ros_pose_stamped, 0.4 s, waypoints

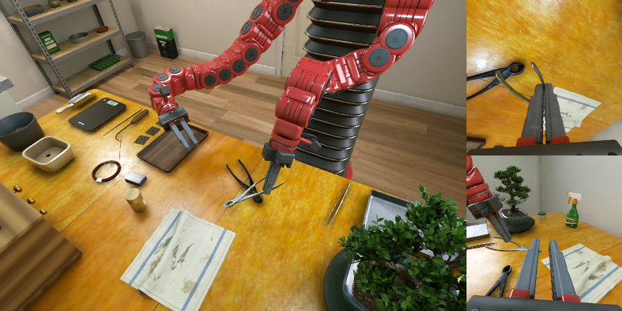R 673 -212 207, 46 88 -13, 88 -47 -8, 14. L 646 12 116, 34 -10 -93, 72 67 19, 3. Camera 1035 184 679, -57 -41 -71, -52 85 -7
right_pose: {position: {x: 0.6731, y: -0.2116, z: 0.2066}, orientation: {x: -0.658, y: -0.363, z: -0.550, w: 0.365}}
right_gripper: {position: 0.0144}
left_pose: {position: {x: 0.6458, y: 0.0120, z: 0.1156}, orientation: {x: 0.407, y: 0.895, z: 0.023, w: 0.180}}
left_gripper: {position: 0.0026}

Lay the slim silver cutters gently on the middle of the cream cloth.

right_pose: {position: {x: 0.6737, y: -0.1605, z: 0.1920}, orientation: {x: -0.617, y: -0.472, z: -0.516, w: 0.361}}
left_pose: {position: {x: 0.6672, y: 0.0208, z: 0.1217}, orientation: {x: 0.549, y: 0.822, z: 0.005, w: 0.153}}
left_gripper: {position: 0.0000}
